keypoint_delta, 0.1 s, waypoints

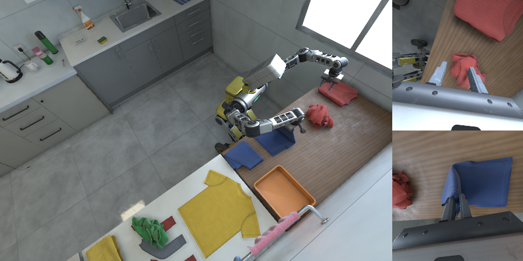R 488 1196 662, 11 99 8, -82 14 -55, 11. L 786 1143 966, 0 100 -1, 74 0 -67, 51. Base. Camera 1345, -12 86 50, 99 14 0

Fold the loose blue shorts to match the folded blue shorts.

R489494493498500499506500505 L500500500502499500502500500
